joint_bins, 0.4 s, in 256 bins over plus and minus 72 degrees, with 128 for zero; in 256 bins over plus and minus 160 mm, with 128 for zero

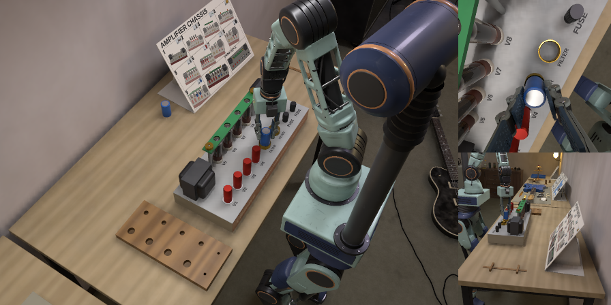R joints -10 19 -41 139 28 30 -2, 307 -142 952, 0 1 -100, -79 -62 -1, 34. Torso joints 416. Base. Camera -76 718 2040, 32 -52 -79, -85 -52 0

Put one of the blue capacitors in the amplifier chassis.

134 133 135 128 136 123 121 48 128 128 128 128
